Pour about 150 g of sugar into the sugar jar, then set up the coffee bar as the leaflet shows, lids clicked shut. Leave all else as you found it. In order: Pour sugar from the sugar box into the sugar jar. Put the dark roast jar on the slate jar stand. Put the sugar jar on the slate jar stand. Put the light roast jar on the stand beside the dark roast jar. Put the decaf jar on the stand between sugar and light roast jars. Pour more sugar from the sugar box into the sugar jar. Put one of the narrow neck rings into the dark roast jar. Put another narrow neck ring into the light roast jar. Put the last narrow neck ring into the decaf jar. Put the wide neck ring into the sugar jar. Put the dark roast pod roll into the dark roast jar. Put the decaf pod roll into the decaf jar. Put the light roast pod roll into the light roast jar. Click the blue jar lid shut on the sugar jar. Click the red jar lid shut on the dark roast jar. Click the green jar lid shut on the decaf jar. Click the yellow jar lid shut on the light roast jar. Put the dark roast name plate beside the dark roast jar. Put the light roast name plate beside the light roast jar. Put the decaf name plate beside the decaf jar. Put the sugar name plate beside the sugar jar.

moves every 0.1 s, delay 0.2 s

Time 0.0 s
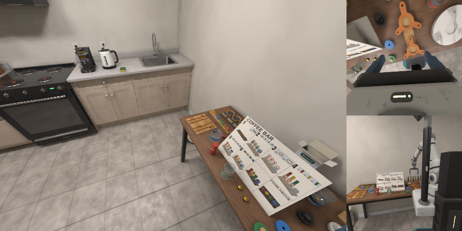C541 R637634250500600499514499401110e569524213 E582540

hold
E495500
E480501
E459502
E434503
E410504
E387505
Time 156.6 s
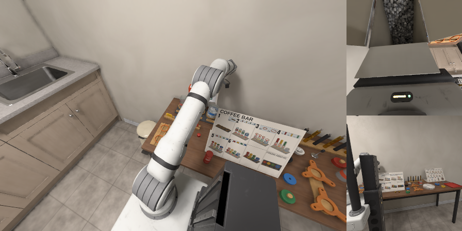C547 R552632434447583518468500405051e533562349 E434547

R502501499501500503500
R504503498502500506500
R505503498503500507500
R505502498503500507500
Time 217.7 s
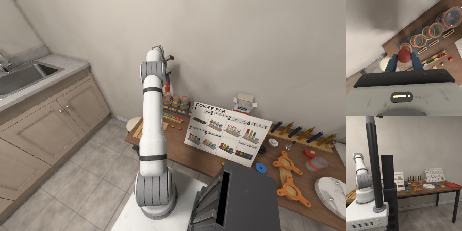C547 R490631465521597516560500420038e482564364 E434547

hold
R500504498
R500508496
R500514496
R500519498
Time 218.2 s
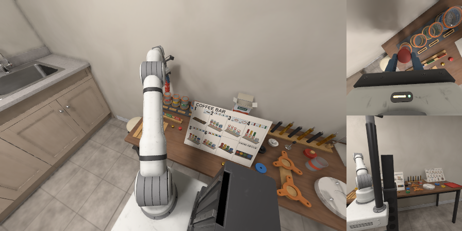C547 R490631465521597516560500420038e482563364 E434547

R500526500
R500532499
R500534499
R500532499
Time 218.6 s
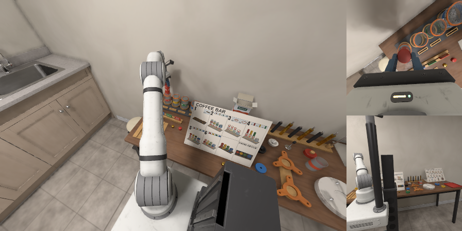C547 R490640464521597516560500420038e482564364 E434547

R500524499
R500517499
R500508500
hold
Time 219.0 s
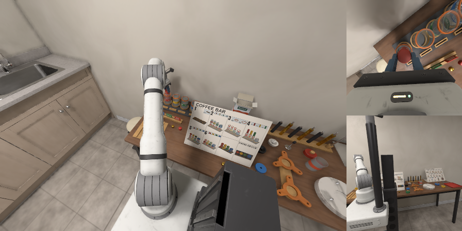C547 R490654464521597516560500420038e482568367 E434547

hold
hold
R500499500500500500512
hold
hold
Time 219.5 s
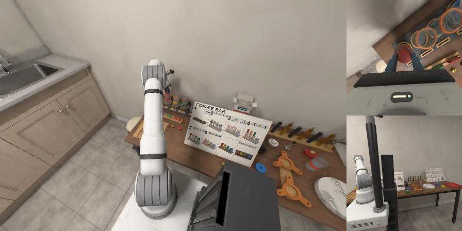C547 R490656464521597516560500420038e482569367 E434547

hold
hold
hold
hold
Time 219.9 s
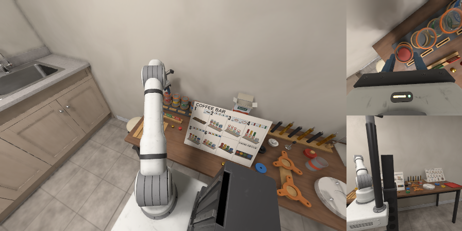C547 R490656464521597516560500420050e482569367 E434547

hold
R504488497500503500500
R509478494500506501503
R518479488501511502500
R526489483501516502500
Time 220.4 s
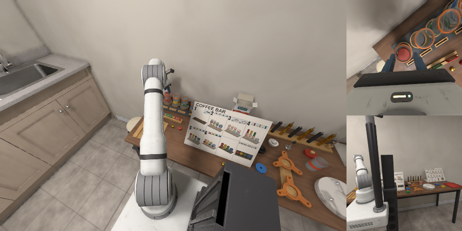C547 R491652463521597515557500418050e482568366 E434547

R530495481501518502500
R530499480501519502500
R530501479501519502500
R529501480501519502500
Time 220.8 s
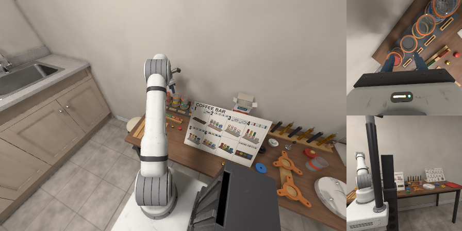C547 R500648457521597513540503408053e487561362 E434547

R529501480501519502500
R530500480501519502500
R530501480501519502500
R530500480502519502500
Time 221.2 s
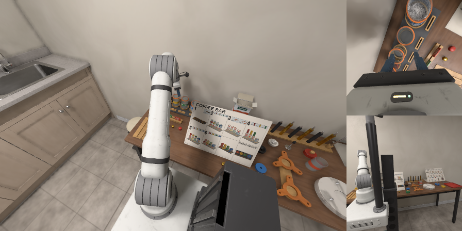C547 R515649447521597508509506401053e493556358 E434547

R529501480502519502500
R529501480501519502500
R530501480501519502500
R530501480501518502500
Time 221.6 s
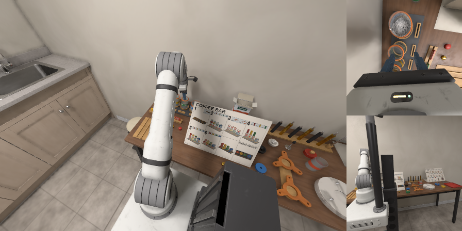C547 R526649440520598505484509402053e500552354 E434547

R529500480501518502500
R529500480501519502500
R529501480501519502500
R529501480502519502500
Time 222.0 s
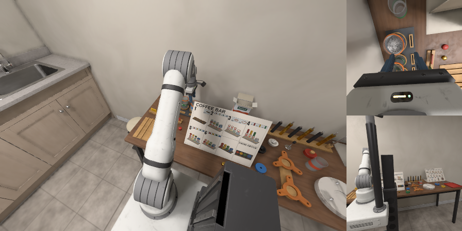C547 R540649430517598501454509412053e506549351 E434547

R529501481502519502500
R529501480501519502500
R530501480501518502500
R529501481501518502500
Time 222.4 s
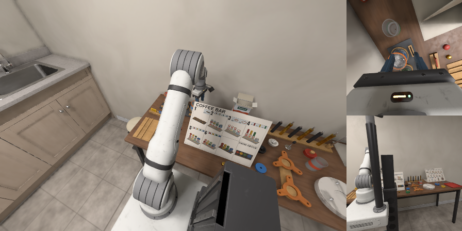C547 R553650421514599499430510429053e513548347 E434547

R529500481501519502500
R529501481501519502500
R530501480502519502500
R529501480502519502500
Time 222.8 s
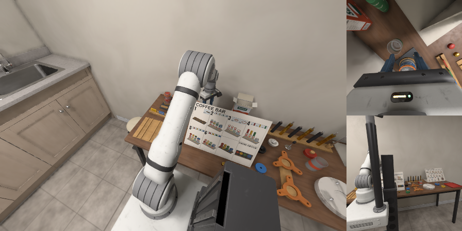C547 R564651414511599498415508448053e520548344 E434547

R529500481501519501500
R529501481501518502500
R529501481501518502500
R529501480501519502500
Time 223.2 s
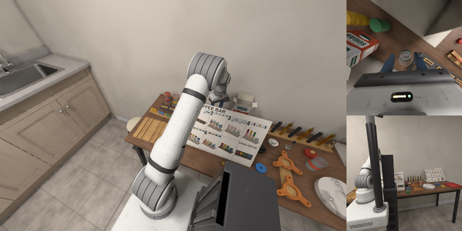C547 R576651405508600497403507475053e527548340 E434547

R529501481501519502500
R529501481502519502500
R529501481502518502500
R527501482501517502500
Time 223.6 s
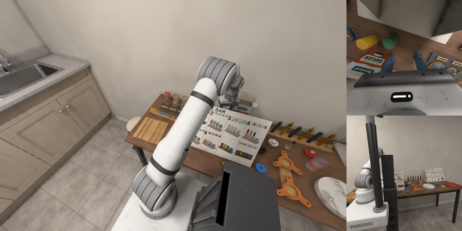C547 R591651396503600498400503506053e534550336 E434547

R522501486501514501500
R516501490501510501500
R508500494500506500500
hold
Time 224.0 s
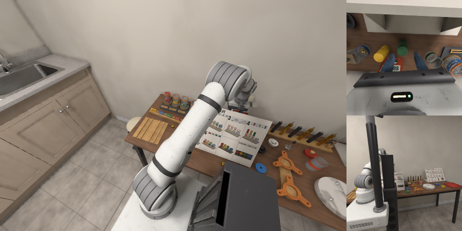C547 R601652389500600500404500529053e541552332 E434547

hold
hold
R500509504
R500520507
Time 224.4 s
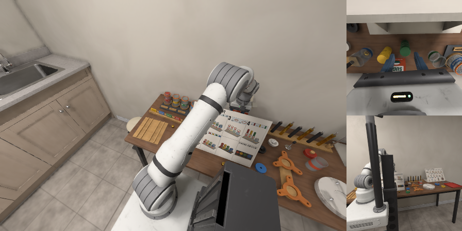C547 R602652388500600500405500533053e542552332 E434547

R500525506
R500523503
R500519501
R500517501
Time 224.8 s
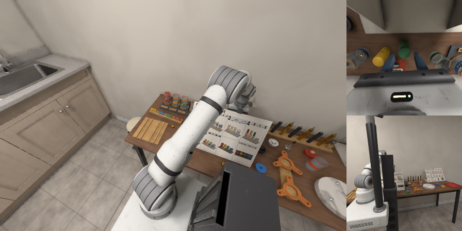C547 R603660390500600500405500533053e544556334 E434547

R500510500
hold
hold
R499499500500500500460
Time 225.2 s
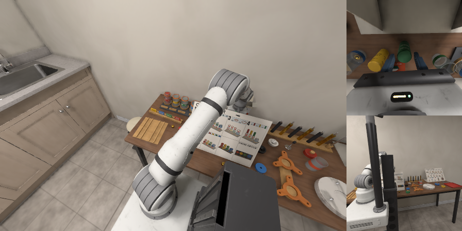C547 R603666390500600500405500532053e546559336 E434547

R500500500500500500460
R500500500500500500460
R500500500500500500460
R500499500500500500460
R500499500500500500490
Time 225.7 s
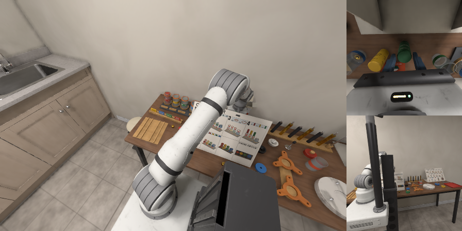C547 R603666390500600500405500533042e546559336 E434547

R500500500500500500490
R499500500500500500490
R499500500500500500490
hold
hold
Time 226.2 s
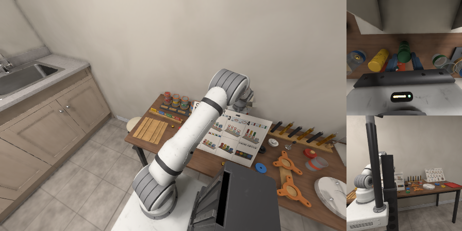C547 R603666390500600500405500533038e545559336 E434547

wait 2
R500487501
R499472502500499500500
R494459505500497500500
R487453510500495500500
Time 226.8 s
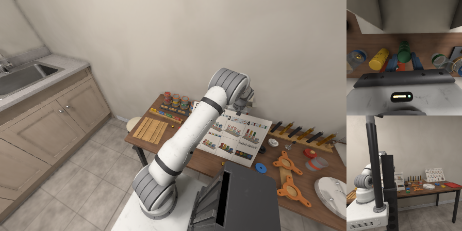C547 R602662391500600500405500532038e545558335 E434547

R477455518500491500500
R469463524500487500500
R462474529500485500500
R459482531500483501500
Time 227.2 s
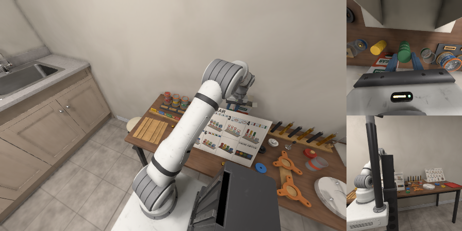C547 R595644396500600500402500522038e538550334 E434547

R457488533500482501500
R456491534500482500500
R456491534500482500500
R456491533500482500500
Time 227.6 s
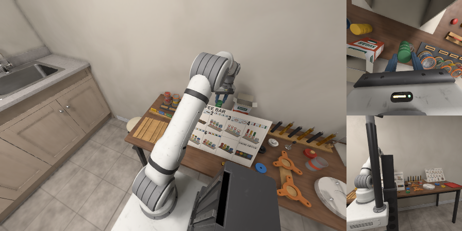C547 R580637408500600500400500500038e529547338 E434547

R456492533500482500500
R456491534501482500500
R456491533500482501500
R456492533500482501500
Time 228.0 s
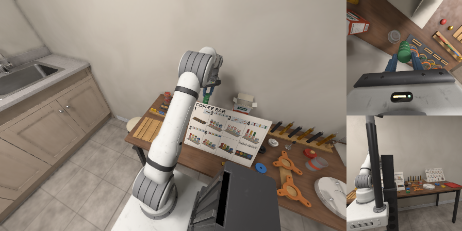C547 R561633422501600499404501473038e520548344 E434547

R456492534500482500500
R457492533500482500500
R460494530501483500500
R466498525501486501500
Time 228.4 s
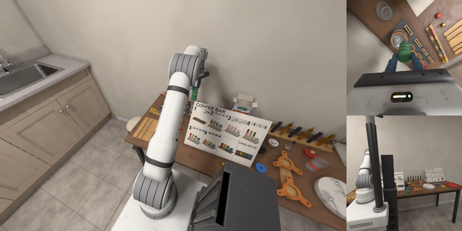C547 R540629439501600499416500445038e512552352 E434547

R478505516500491501500
R490512508500496500500
R497510503
hold
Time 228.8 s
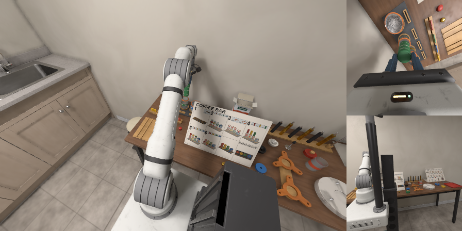C547 R527630448500600500427500431038e506559358 E434547

hold
hold
R500505501
R499510502
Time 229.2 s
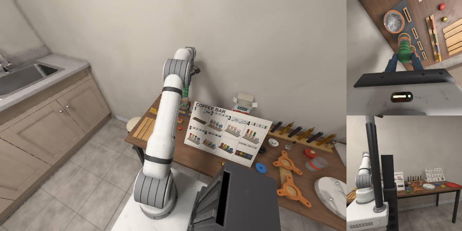C547 R527632448500600500427500431038e505560359 E434547

R499516501
R500521500
R500527499
R500532499
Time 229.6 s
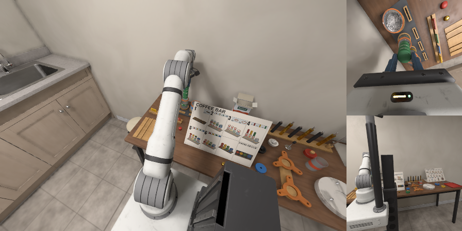C547 R527636449500600500427500431038e505561360 E434547

R500533500
R500531500
R500525499
R500516499
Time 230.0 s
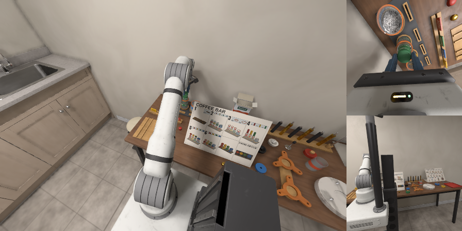C547 R527651449500600500427500431038e506564362 E434547

R500507500
R500502500
hold
hold
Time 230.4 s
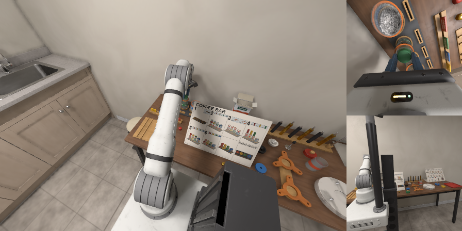C547 R527657449500600500427500431038e506567364 E434547

R500500500500500500512
hold
hold
hold
hold
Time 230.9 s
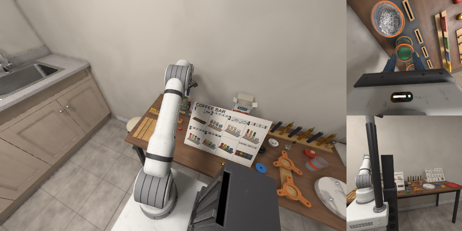C547 R527657449500600500427500431044e506567364 E434547

hold
R500488500
R500477500
R500475500
R500481500
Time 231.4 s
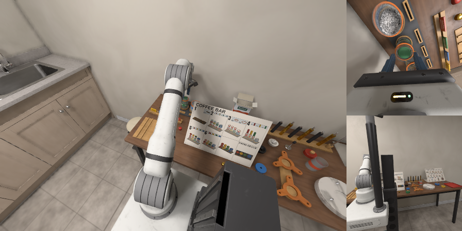C547 R527655449500600500427500431050e506567363 E434547

R500489500
hold
hold
hold
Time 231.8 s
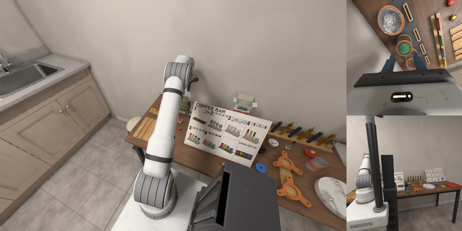C547 R527647449500600500427500431050e506564362 E434547

B498500500
B491500500
B482500500
B473500500
B465500500
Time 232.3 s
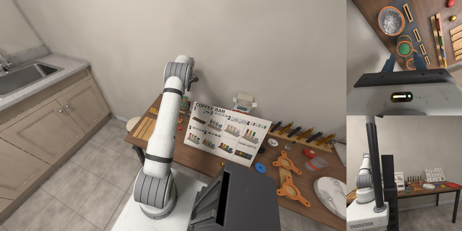C547 R527647449500600500427500431050e507564361 E434547

B459500500
B453500500
B449500500
B447500499
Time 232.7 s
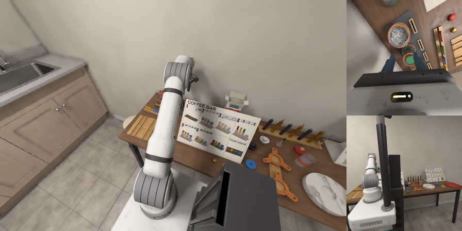C547 R527647449500600500427500431050e506564362 E434547

B447500499
B450500499
B454500499
B459500499
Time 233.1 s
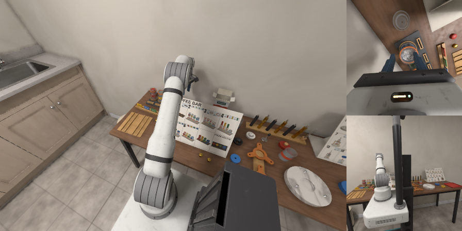C547 R527647449500600500427500431050e508564361 E434547

B466500499
B475500499
B484500499
hold
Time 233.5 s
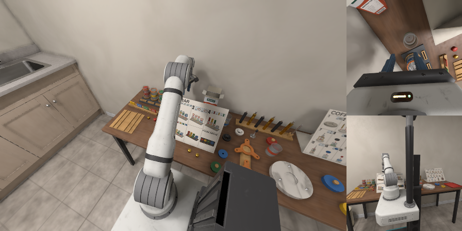C547 R526647449500600500427500431050e505564362 E434547

hold
hold
hold
hold
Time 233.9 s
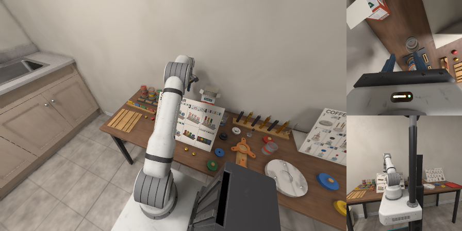C547 R527647449500600500427500431050e506564362 E434547

hold
R503497497500494499503 B500500500
R507493493500488497500
R510490491501484496500
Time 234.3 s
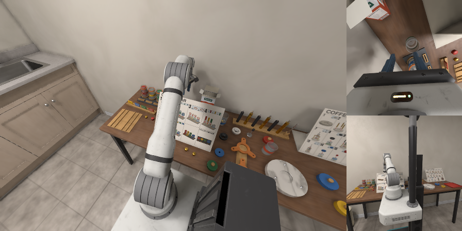C547 R527647449500600500427500431050e506564362 E434547

R510489491501482496500
R510490490500482496500
R511489490500482495500
R511489490500482495500
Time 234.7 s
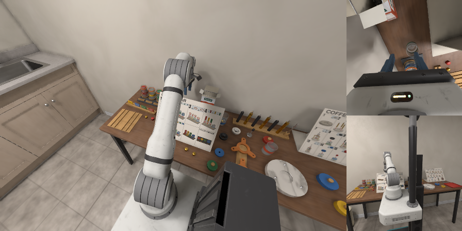C547 R530644446504600501441504419053e506559358 E434547

R510489490500482496500
R510489490500482496500
R511490490501482495500
R510490491501482495500
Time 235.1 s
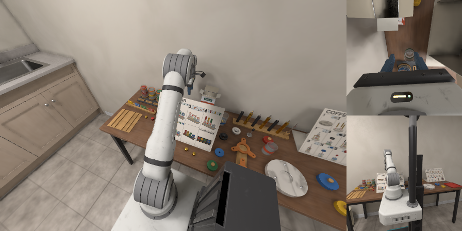C547 R535639441511599504469507405053e506553354 E434547

R510489491500482496500
R510489491500482496500
R510489491500482496500
R510489490501482495500
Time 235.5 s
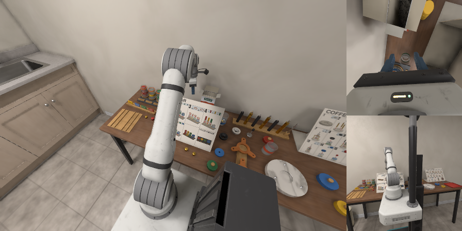C547 R539634437516598508496509400053e506547348 E434547

R510490490501482495500
R510490491501481496500
R511491492501481496500
R511491491501482496500
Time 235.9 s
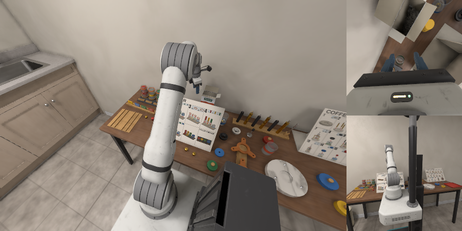C547 R543631433519597513521509403053e506541342 E434547

R510491491501482496500
R510492491502482497500
R511493492502482497500
R511494491502482497500
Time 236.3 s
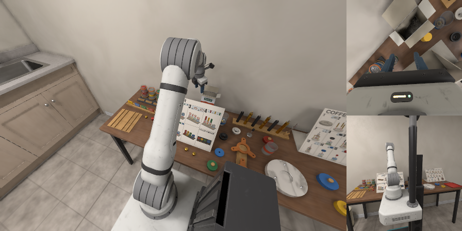C547 R548626429520596521551508414053e507537336 E434547

R512494492503482496500
R512495492503482497500
R512496491503482497500
R512497492504482497500
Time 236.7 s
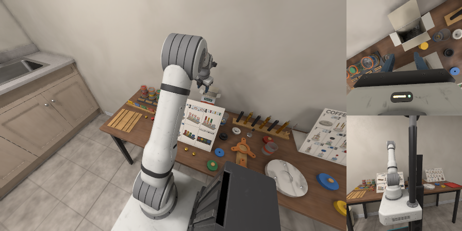C547 R553624425517594530573509432053e509533330 E434547

R512497492504482497500
R512497492504482498500
R512499492504482498500
R512500492505482498500
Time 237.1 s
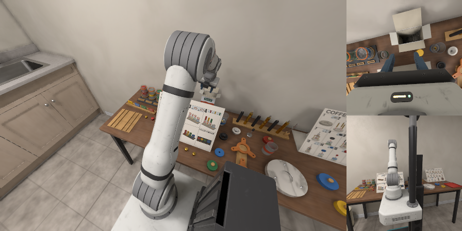C547 R558622422511591539589508454053e511531325 E434547

R512500491505482498500
R512501491505482499500
R513502492505482499500
R513503493506482499500
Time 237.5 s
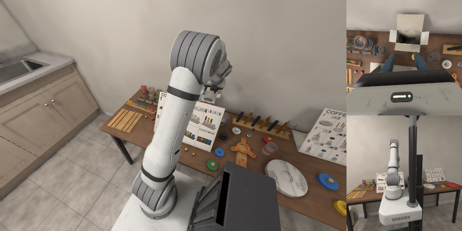C547 R563622418502588547598509480053e515530322 E434547

R512503492506482500500
R512503492506482500500
R513504492506482501500
R513505492506483501500
